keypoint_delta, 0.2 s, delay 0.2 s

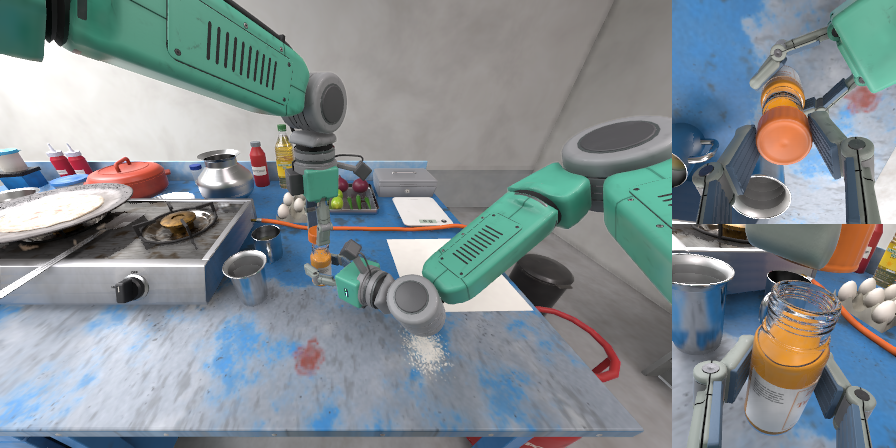R -37 327 360, -73 21 65, 67 0 74, 38. L -34 241 353, -1 100 0, 41 0 -91, 38. Base. Head -15 32. Camera 1245, 0 53 85, 100 0 0

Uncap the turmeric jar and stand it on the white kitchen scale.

R548498555512501515502501498 L495498505489500504513501493 B500500500 E501500
